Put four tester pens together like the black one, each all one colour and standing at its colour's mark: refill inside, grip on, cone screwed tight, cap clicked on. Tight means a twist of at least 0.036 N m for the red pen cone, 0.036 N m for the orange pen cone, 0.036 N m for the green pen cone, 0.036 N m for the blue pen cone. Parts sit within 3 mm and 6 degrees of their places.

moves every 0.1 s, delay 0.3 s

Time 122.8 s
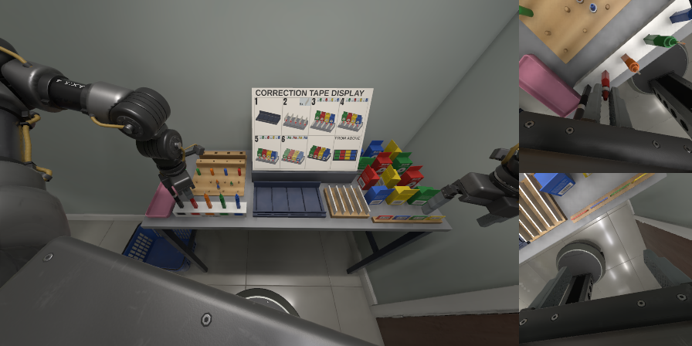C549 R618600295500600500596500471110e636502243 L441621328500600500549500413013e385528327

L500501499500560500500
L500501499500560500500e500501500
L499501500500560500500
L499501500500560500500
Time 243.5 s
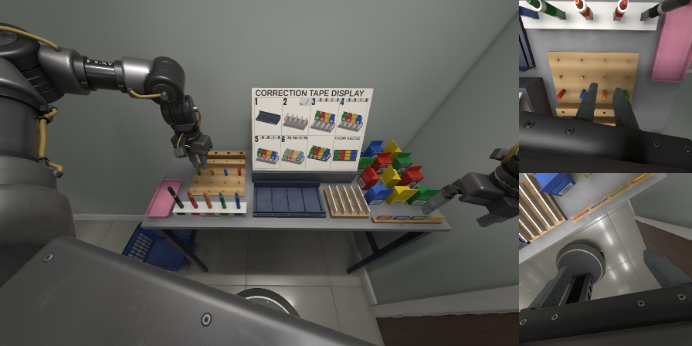C549 R618600295500600500596500471110e636502242 L445615355501600500401501513025e393526332

L484516521501439500500e498516503
L484519520500439500500e497518503
L486523518500441500500e499520504
L488525515500447500500e500520504
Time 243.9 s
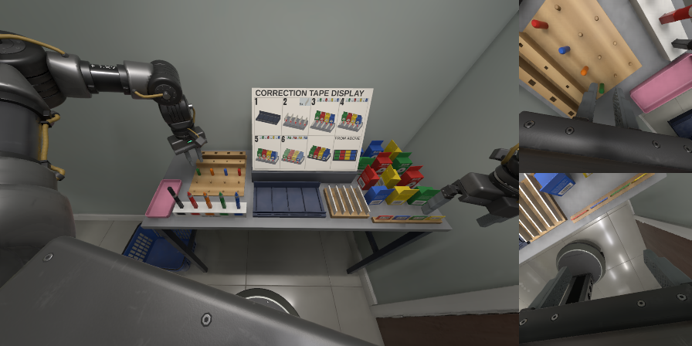C549 R618600295500600500596500471110e636502243 L438620365500600500425500434025e391529332

L492526510500466501500
L495523506
L498516503501498500500
L499509501
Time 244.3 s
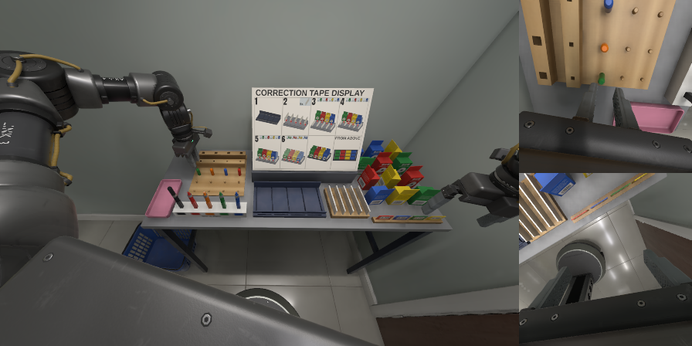C549 R618600295500600500596500471110e636502242 L433629371500600500492500400025e391536333

hold
L500500500500500500500
hold
L501500500
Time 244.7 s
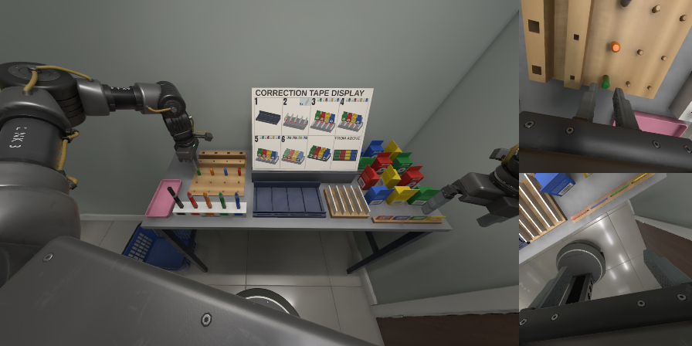C549 R618600295500600500596500471110e636502242 L432635373500600500498500400025e392541334

hold
hold
hold
L500505500
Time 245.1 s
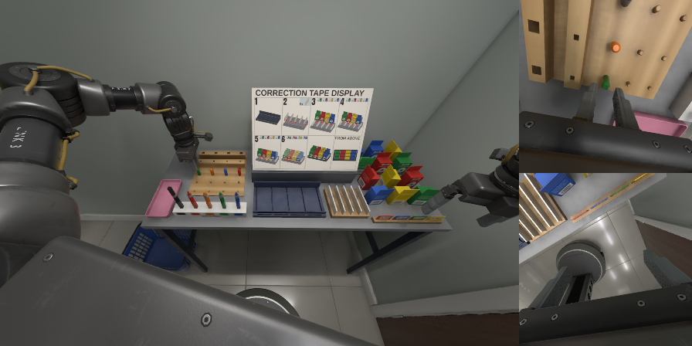C549 R618600295500600500596500471110e636502242 L432635373500600500498500400025e392541334

L500512500
L500519500
L500521500
L499516500
L500510500
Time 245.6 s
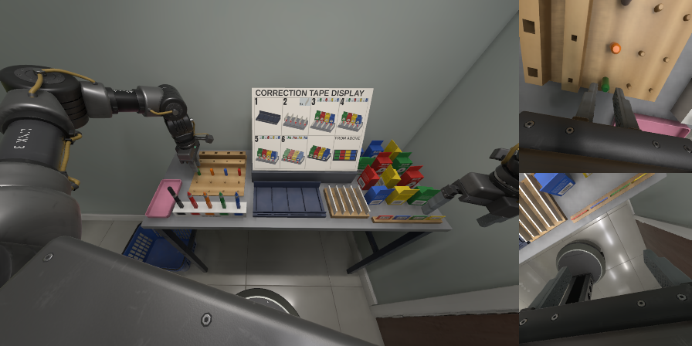C549 R618600295500600500596500471110e636502243 L432638373500600500498500400025e392542335

hold
L500501499
hold
L499500500500500500475
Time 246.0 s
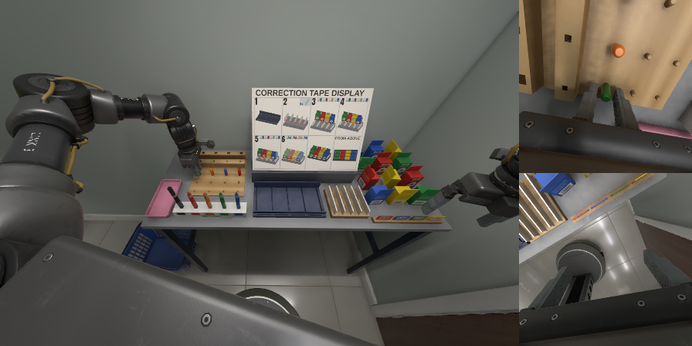C549 R618600295500600500596500471110e636502242 L432644373500600500498500400025e393546335

hold
L500500500
hold
hold
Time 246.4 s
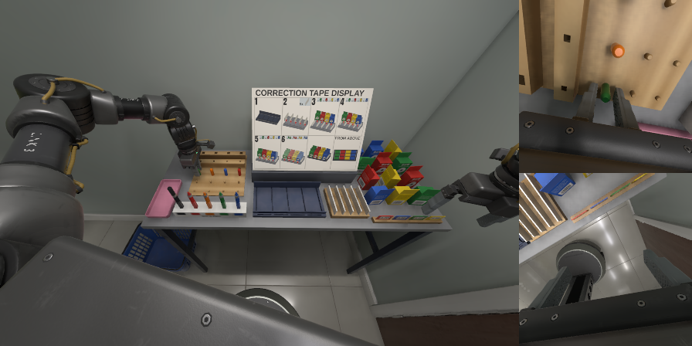C549 R618600295500600500596500471110e636502243 L432644373500600500498500400025e393547335

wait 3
L500493500
L500483499
L502468497e496480496
L505457493e497473495
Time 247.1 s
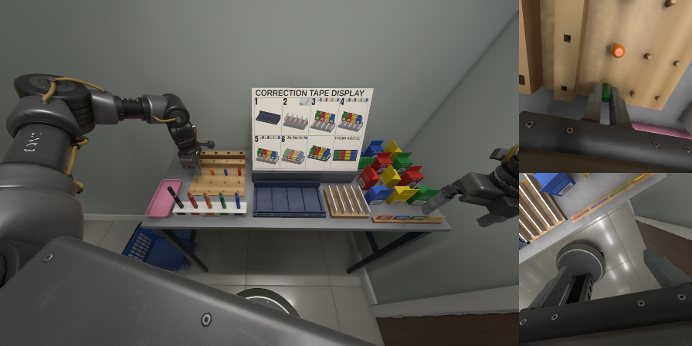C549 R618600295500600500596500471110e636502243 L432644373500600500498500400013e393547335

L513454484
L520458474
L526465466e502472495
L529471462e507472497
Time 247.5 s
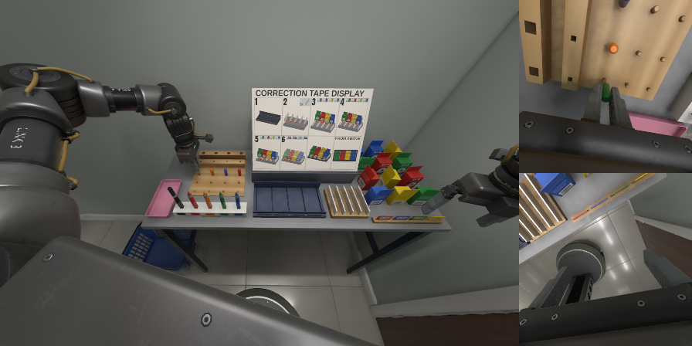C549 R618600295500600500596500471110e636502243 L433634372500600500498500400013e391540334

L532476459e510475499
L533480458e516475501
L534483457e520475502
L534486456e523479504
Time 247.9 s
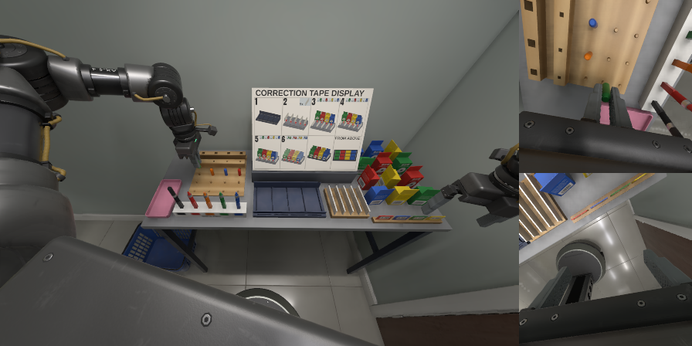C549 R618600295500600500596500471110e636502243 L442619360500600501498501400013e392529332

L534489455
L533491457
L527496466
L519500476
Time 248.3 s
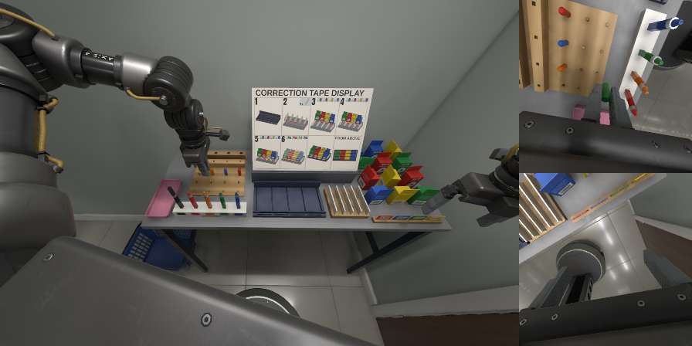C549 R618600295500600500596500471110e636502243 L455611343500600501498501400013e399520332

L511502486
L505503493
L502502497
hold
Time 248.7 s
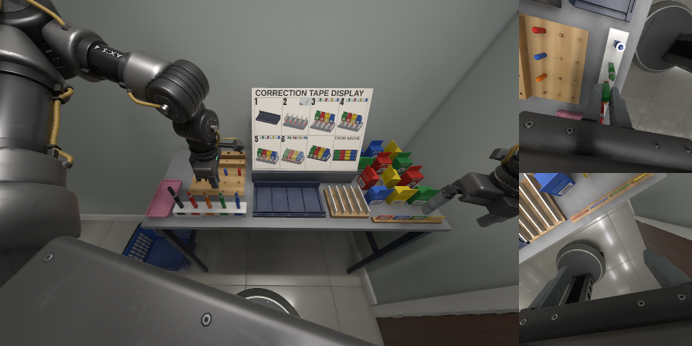C549 R618600295500600500596500471110e636502243 L465609329500600501498501400013e409516335

hold
hold
hold
hold
L499505500
